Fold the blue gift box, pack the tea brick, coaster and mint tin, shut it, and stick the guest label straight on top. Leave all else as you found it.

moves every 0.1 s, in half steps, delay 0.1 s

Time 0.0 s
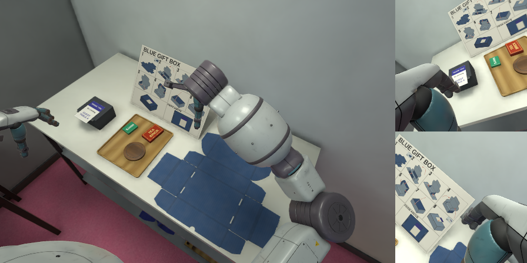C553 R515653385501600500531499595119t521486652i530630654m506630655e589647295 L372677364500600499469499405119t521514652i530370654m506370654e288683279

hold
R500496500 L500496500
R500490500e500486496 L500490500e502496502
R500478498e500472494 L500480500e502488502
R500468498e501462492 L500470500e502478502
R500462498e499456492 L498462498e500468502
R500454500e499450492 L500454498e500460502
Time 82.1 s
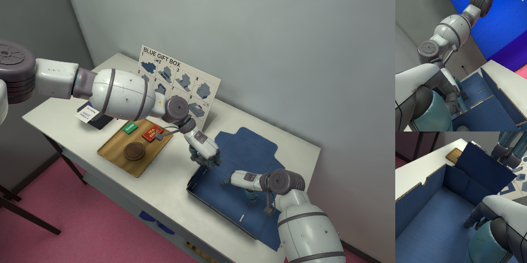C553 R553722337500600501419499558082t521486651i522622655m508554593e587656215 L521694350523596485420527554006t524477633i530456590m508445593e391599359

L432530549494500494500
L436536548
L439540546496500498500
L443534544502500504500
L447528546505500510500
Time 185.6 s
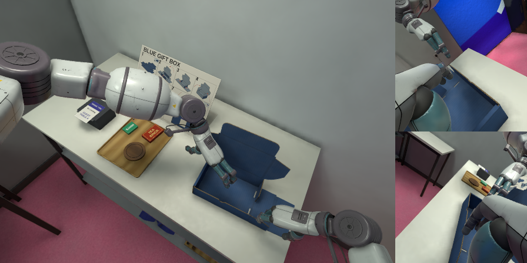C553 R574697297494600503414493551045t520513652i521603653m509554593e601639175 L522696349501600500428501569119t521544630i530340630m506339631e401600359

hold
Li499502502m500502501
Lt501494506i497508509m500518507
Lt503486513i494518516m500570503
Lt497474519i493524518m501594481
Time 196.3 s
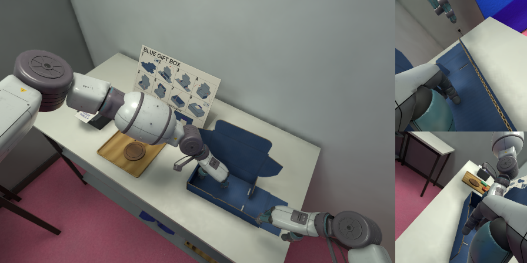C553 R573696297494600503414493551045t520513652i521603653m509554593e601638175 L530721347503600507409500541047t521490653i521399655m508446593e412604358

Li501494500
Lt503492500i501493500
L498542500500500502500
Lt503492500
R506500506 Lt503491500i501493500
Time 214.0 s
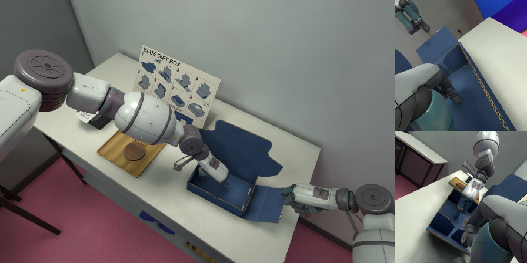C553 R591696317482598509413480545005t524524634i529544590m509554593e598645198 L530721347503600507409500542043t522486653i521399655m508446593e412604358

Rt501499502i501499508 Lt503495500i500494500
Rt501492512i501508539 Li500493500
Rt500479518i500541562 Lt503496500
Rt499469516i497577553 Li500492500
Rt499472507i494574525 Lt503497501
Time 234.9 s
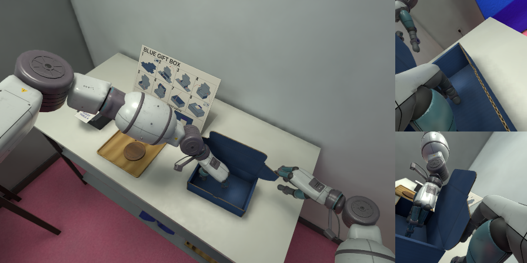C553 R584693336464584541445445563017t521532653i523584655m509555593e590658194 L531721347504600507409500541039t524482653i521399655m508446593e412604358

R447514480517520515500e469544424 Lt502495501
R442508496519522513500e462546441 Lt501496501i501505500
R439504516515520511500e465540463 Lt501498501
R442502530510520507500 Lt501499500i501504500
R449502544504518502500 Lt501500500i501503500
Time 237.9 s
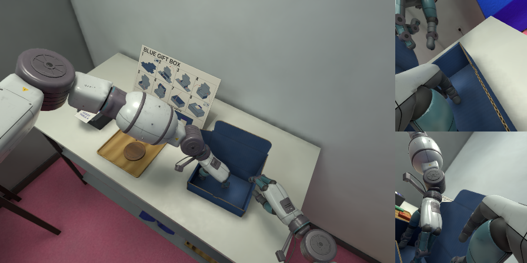C553 R561692331467571562467429563016t521532653i523583654m509554592e581669171 L531721347503600507409500541048t523490654i522399654m508446593e413603358

R485504507488486477500t500496500 L489450517492504503500t499488500i501513501
R482500505486484475500e546442529 L490412521492504501500t499489499i501512500
R476504498484484475500 L485408517492502499500t500492500i501510500
R474512496484484475500 L469432518488500493500t500490500i501505500
R476512500484484475500 L456448527487498485500t500490500i500505500
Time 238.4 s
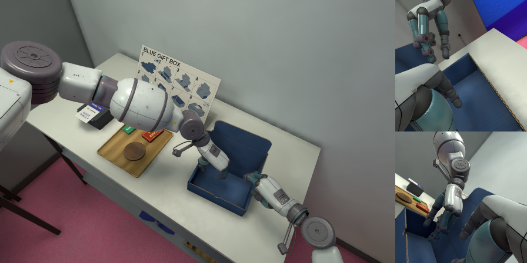C553 R558693332475582551448444564023t521528653i522588654m509554592e591658177 L528706351502600502410501543032t521480653i522410655m508446593e405599359

R475512506484482475500 L439468534486496477500t500490500i500505500
R473512508484482475500 L431480537486494473500t501491498i502513498m500500498
R473512508484484475500 L425488541486492471500t500501500i500501500m500499500
R475512506486484475500 L426488547488490473500t500501500i500499500m500499500
R473516508486484475500 L426492557490488477500t500497500i500502500m500500501
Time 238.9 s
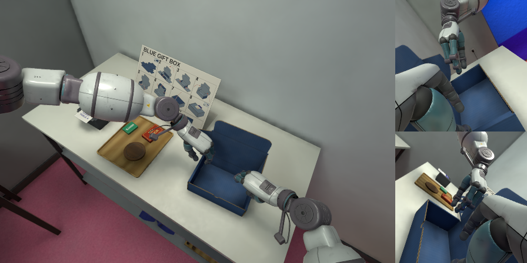C553 R552695332489592537428467561023t521528653i522588654m509554592e596650188 L515695359522597491411524538013t522467652i524421654m508446592e378609356

R471520512486484475500 L429496567491488481500t501482496i502517495m500501497
R473522518486484473500 L429500573493488483500t500499500i500499500m500501500
R475526518486486475500 L436500576495486486500t499503501
R477530514489488479500 L448500577495486486500
R483538511493492485500 L475500576497488488500
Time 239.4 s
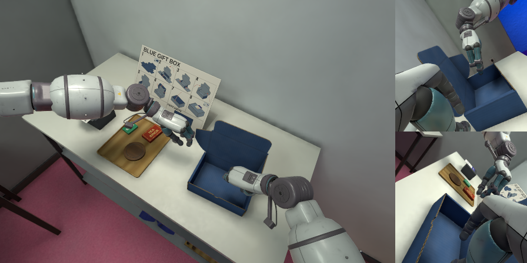C553 R547699335507596526415492553023t521528653i522588654m509554592e596647202 L498692376539591488413541526010t522464652i524421654m508446592e359618348

R492550505494496494500e488508521 L506504579497490490500t500501500
R500558504 L535506567499492492500
R502560502 L551508538498492494500
R500562502 L556510504
R500558502 L556504474
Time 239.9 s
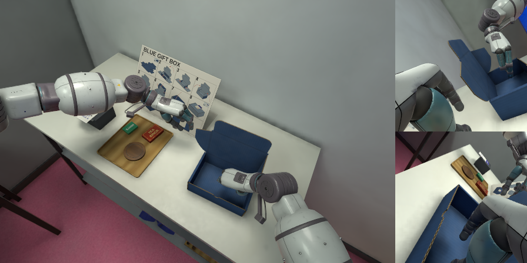C553 R545711337512597522413499550023t521528653i522588654m509554592e593650208 L501692393548587489415550517015t521467653i523417654m508446593e365624348

R500544502 L547502463
R498528498 L524504476
hold
hold
hold
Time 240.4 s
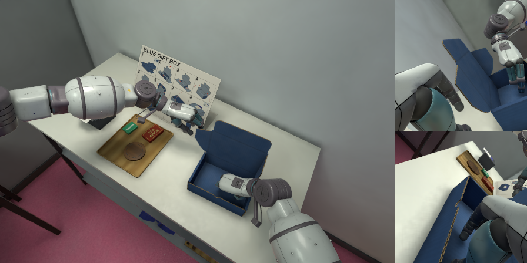C553 R545720338512597522413499549023t521528653i522588654m509554592e591653208 L510692388549587490415550517015t521467653i523417654m508446593e369625349

L500504498
hold
R498498498 L502504498
R496498496
L500504498
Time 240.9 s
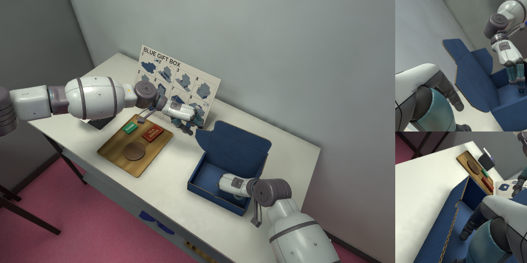C553 R545720338512597522413499549023t521528653i522588654m509554592e591653208 L510692388549587490415550517015t521467653i523417654m508446593e369625349

hold
hold
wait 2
R500508500
R500514500
R500518500
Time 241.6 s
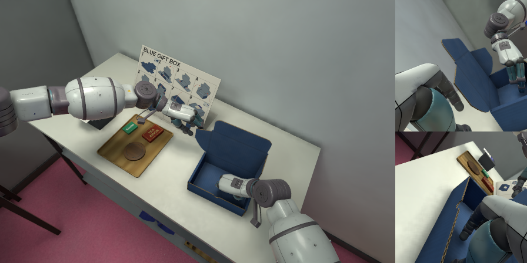C553 R544720337512597522413499549023t521528653i522588654m509554592e591653208 L510692388549587490415550517015t521467653i523417654m508446593e369625349

R500516500
R500522498
R500524498
hold
hold
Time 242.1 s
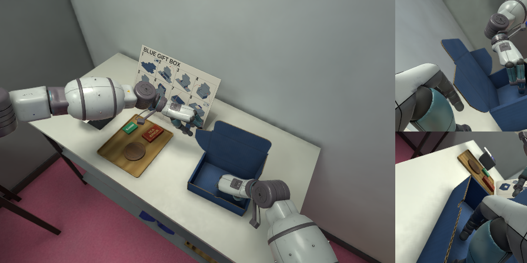C553 R544721337513597522413500550023t521528653i522588654m509554592e590654208 L510693388549587490415550517015t521467653i523417654m508446593e369625349

Rt501500501i500500501
Rt502500501
R500526500 L496498496500498498500
R502528500 L484498475500492496500
L471498456500488494500
L466498447499486490500
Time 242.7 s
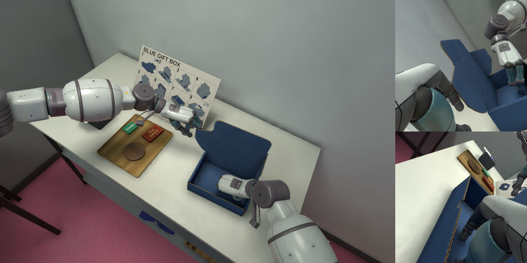C553 R544721337512597522413499550023t521527653i522588655m509554592e590654208 L509693385550586491415551515015t521467653i523417654m508446593e366626348

L472502444499484486500
Rt503501500i500501500 L484508441499482484500
L498510442499482482500
L514508449499482480500
L523504456502482478500i499499501
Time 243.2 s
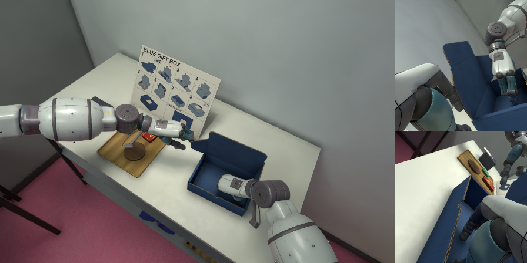C553 R544721337512597522413500550023t521527653i522588655m509554592e590654208 L503693370560580499420560502015t521467653i523417654m508446593e349632338

Ri500501500 L537500463501482482500
L550498470501480486500
L564494480501480490500
L569496489500480494500
R500530498t504501501 L570496505502482498500i499497500
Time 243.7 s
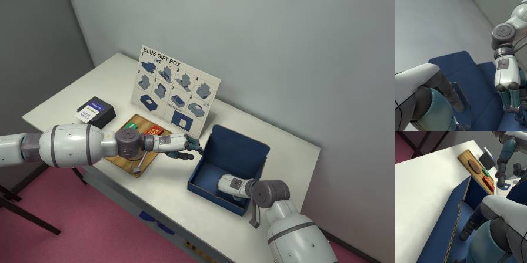C553 R544721337513597522413500550023t521527653i522588654m509554592e590654208 L512692361569571510430570489014t521467653i523418655m508446593e349650328

L567500515500482500500
L564504529500482500500i499496500
L558508536500484500500
L538508527500490500500i499496500
Ri500501501 L514504507
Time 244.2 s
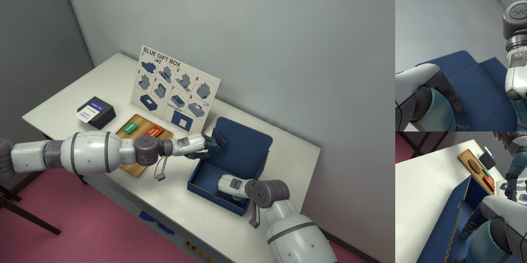C553 R544721337513597522413500550023t521528653i522588654m509554592e590654208 L528692365567571521433571478015t521467653i523418655m508446593e362658329

L487498481500504500500i499496501
Rt505501500 L465494461502512500500i499496501
L441494456500518500500
L425498453500522500500
L430494443498514504500i500499500
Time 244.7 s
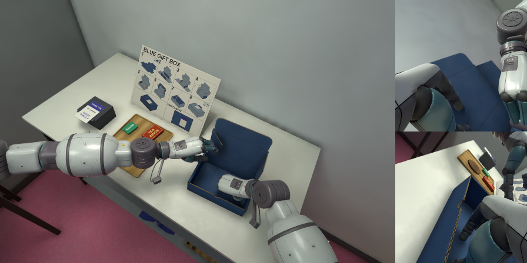C553 R544721337513597523413500550023t521528653i522588655m509554592e590654208 L523691359568571518432571482016t521467653i522414655m508446593e356656328

R500530500 L445490428497506508500i500501500
Rt505501500 L468486438497506512500i500503499
Ri500502500 L485492459499512514500
L493494481499516516500i500502500
Ri500502500 L495498490497518516500
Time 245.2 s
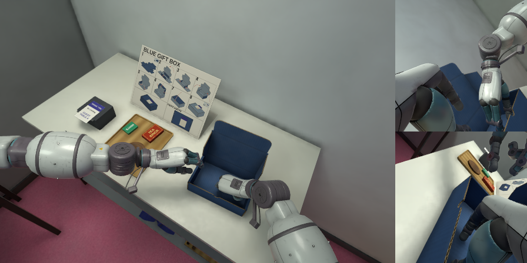C553 R544721337512597523413499550023t521527653i522588655m509554592e590654208 L509688344565575512426566489016t521467653i523416655m508446593e343643329

R502532498 L496496496497518514500
L498498498497518512500
Rt505502501 L498498498499518512500
Rt504501500 L498498498499518514500
Rt502505500i501496500m500500499 L500498500499518514500
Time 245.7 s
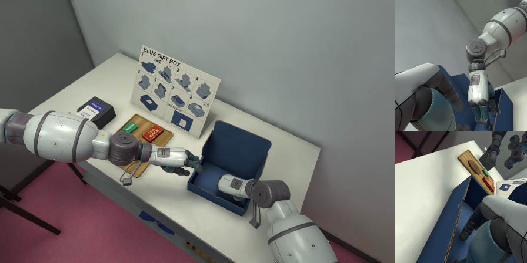C553 R544721337513597523413500550023t521528653i522589655m509554592e590654208 L507687340556583502417556502015t521467653i523416655m508446593e349618343

Rt501509499i501491499m500500496 L500498500499520514500
Rt501511498i501489498 L500500498499522514500
Rt501510498i501490498m500500496 L500498496499522516500e550412534
Rt502505499i501494499m500500496 L500498496499522518500
Rt502500501i500497500m500500496 L500498500499516512500
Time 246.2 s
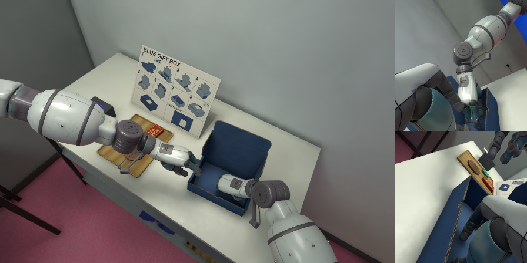C553 R544721338512597523413499550017t520533652i522586654m509554588e590654208 L506687339547588494413547515015t521467653i523416655m508446593e357601350

Rt502498501i500498500m500500496
R502532496498500498500t502497501i500499500m500501498
Rt502496501i500499500m500501500
Rt502495501m500500502
Ri500501500m500500504 L504502502
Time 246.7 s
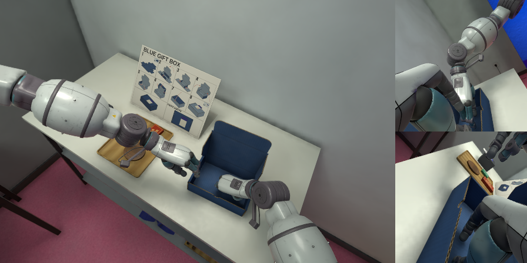C553 R544721338512596524413498550016t520534652i522586654m509555584e590654207 L505687338542590490412543521015t521467653i523416655m508446593e362594352

R504532496
Ri500501501m500500503 L504502504
Ri500499501m500500502 L504502506
Rt502497501i500498500m500500501 L504502506
Ri500499500m500500499
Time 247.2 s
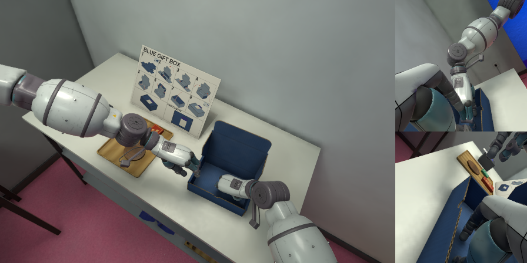C553 R544721338512596524413498550016t520534652i522586654m509554588e590654207 L505687339542590490412543521015t521467653i523416655m508446593e362594352

Rt502497501
Rt502496501i500500501
Lt500501501i500498500m500500501
Rm500500501 Lt500510502i500488502m500500509
Lt500526503i501475502m498485539
Lt500538500i503466500m497459556
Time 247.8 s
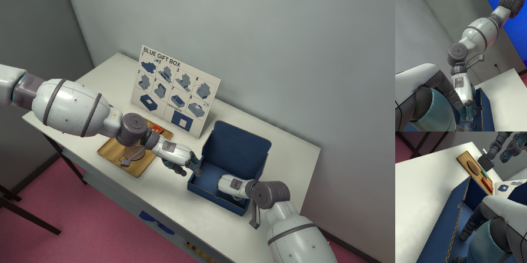C553 R544721338511596524413498550016t520534652i522586654m509554588e590654207 L505686339542590490412543521024t521472654i523410656m509446598e362594352

Lt501533498i506470498m496434549
Lt501524495i506478496m499442524
Lt500512497m500461505
Li502495499m501482500
hold
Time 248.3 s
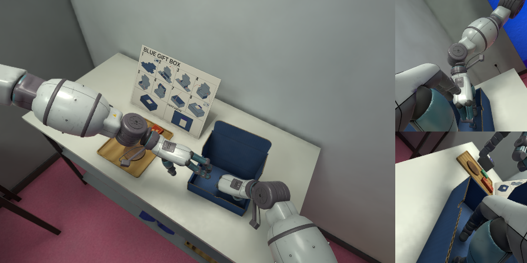C553 R544721338511596524413498550016t520534652i522586654m509554588e590654207 L505686339542590490412543521117t521513652i529375655m505375655e362594352

hold
R503506492496498498500t502496501i500501500m500500501 L469518520503508508500t500497501i500503501m500505500e494480500
R501480488494498498500 L435532537507516517500t500494502i500508501m500509500e490460497
R497454490496496498500t501496501 L420534550507520519500t500491501i500511501m500511500
R497432492t500497501i500502500m499500503 L422526553507520519500t500489501i500511500m500511500
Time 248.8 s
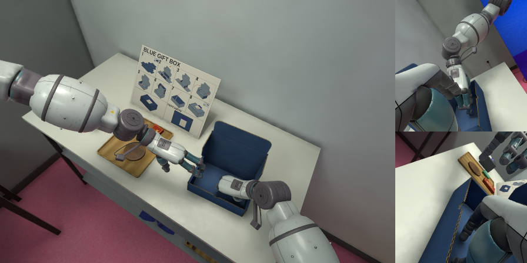C553 R544718336512597522413499549020t521530652i522587654m509554589e591654207 L497691344535593491411536529113t521510653i530377655m506377655e361591352

R495438486 L427524563507518519500t500489500i500510500m500511500e502470500
R497444486496498500500 L440518576507516517500t500490500i500510500m500511500e498494500
R503448488m500500502 L451512591505514516500t500490500i500511500m500511500e500508500
R513452487498498500500 L455508597505512514500t500489500i500510500m500505500e506512502
R522464477 L455508597505512514500t500490500i500504500m500505500e512514505
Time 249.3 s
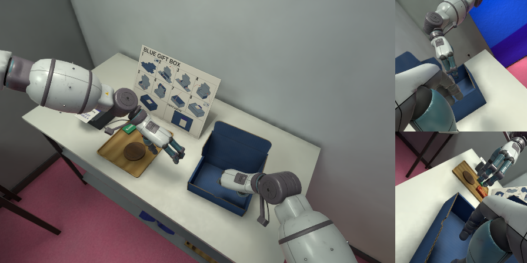C553 R544701333513597522412501547023t521528653i523589654m508554592e595647206 L481694363522597492413523544080t521494654i530394655m506393655e359586351

R534476472 L455510593505512514500t500498500i500503500m500504500
R544480469 L457504593505512514500t500498500
R550486468500502502500 L459504593507514515500t500499500i500502500m500501500
R555492466 L457508593507514515500t501486499i500509499m500504499
R555492466500502502500 L457508593505512512500t500499500i500501500m500501500
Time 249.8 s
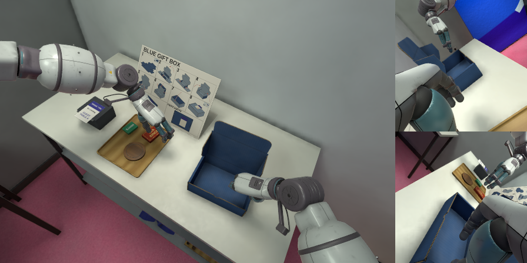C553 R554695326512597522412500547023t521528653i523589654m508554593e600642197 L469695388510599495417511555068t521487654i530398655m506398655e364588353

R555490466500502502500e515476457 L462514586505510512500t500495500i500503500m500503500
R555490466 L467524574505510510500t499505500i500495500m500499500
R555490466498504500500 L478542549503508508500t500503500i500497500m500499500
R555492466 L488560527
R555492466500502500500 L495572510
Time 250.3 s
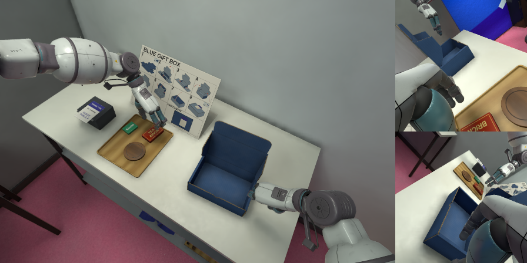C553 R569692317512597521413500549023t521528653i523589654m508554593e603636186 L461701406502600498422503562065t521484653i530399655m506399654e375592356

R550490470500502500500 L500570502
R531492480 L500548500e518520501
hold
L500502502
R498502500500500500500
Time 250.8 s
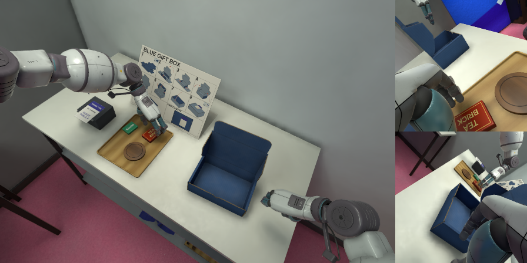C553 R577690311512597521414500550023t521528653i523589654m508554593e604633179 L461712407502600498421503562066t521485653i530399655m506399654e381599357

L498504498
hold
R500502500 L498500498
L496500496
hold
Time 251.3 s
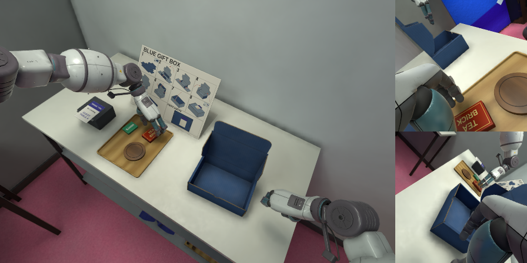C553 R577690311512597522414500550023t521528653i523589654m508554593e604633179 L461712407502600498421502562066t521485653i530399655m506399654e380599357

hold
hold
L502516500t500501500m500499500
L502530500502500502500
L500538500
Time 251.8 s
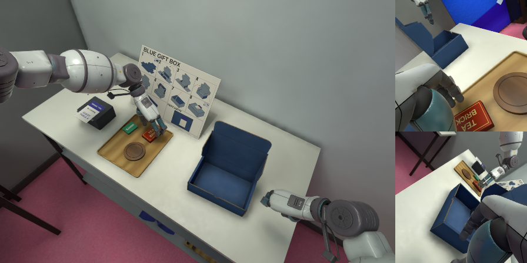C553 R577690311512597522414500550023t521528653i523589654m508554593e604633179 L461714407502600498421502562067t521485653i530399655m506398654e380600357

L500532500
L500522500
hold
hold
hold
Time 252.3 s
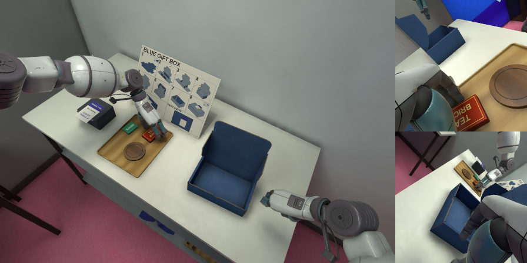C553 R577690312512597522414500550023t521528653i523589654m508554593e604633179 L461719407501600499421501562067t521486653i530399655m506398654e382604357

hold
L500506500
L500510500
L500514498
L500512498
L500500500
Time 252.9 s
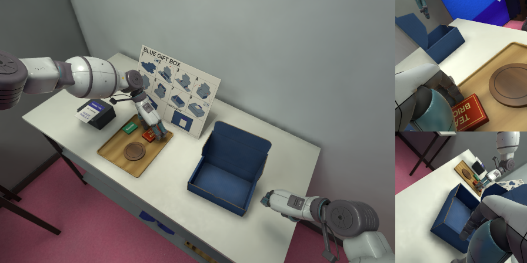C553 R577690311512597522414500550023t521528653i523589654m508554593e604633179 L461720407501600500421501562067t522486653i530399655m506398654e383604357

hold
hold
hold
hold
hold
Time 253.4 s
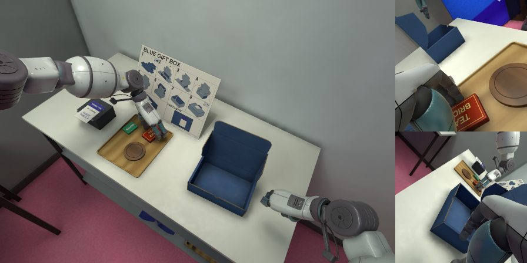C553 R577690312512597521414500550023t521528653i523589654m508554593e604633179 L461720407501600499421501562067t521486653i530399655m506398654e383604357

L500500498t500497500i500503500m500503500
Lt500495500i500505500m500505500
hold
Lt500496500i500505500m500505500
Lt500496500i500505500m500505500
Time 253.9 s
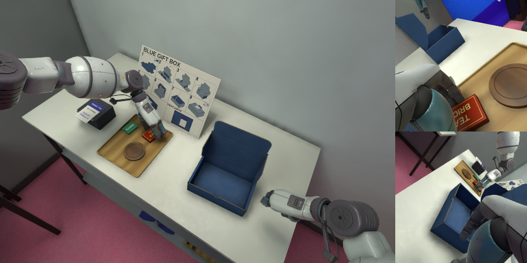C553 R577690311512597521414500550023t521528653i523589654m508554593e604633179 L461720407501600499421501562060t522482653i530403655m506402654e383604357

Lt500496500i500505500m500505500
Lt500501500i500501500m500505500
Lt500497500i500502500m500501500
Lt500492499i500504499m500501499
Lt500486498i500507499m500502499
hold
Lt501487498i500509499m500505499
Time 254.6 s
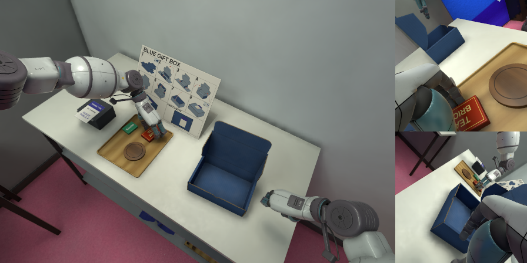C553 R577690311512597521414500550023t521528653i523589654m508554593e604633179 L461720407501600499421501562053t521479653i530407655m506406654e383604357

L500500500
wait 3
L500492500
L500482500
L500464500
L500448500
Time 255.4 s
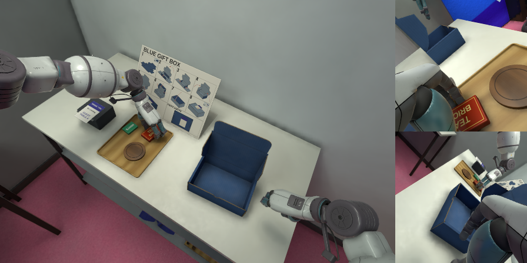C553 R577690312512597521414500550023t521528653i523589654m508554593e604633179 L461719407501600499421501562052t522479653i530407655m506406654e382603357

L500424500
L500410496
L507416480498496500500
L517436461498494500500
L529464436498490500500e457476489
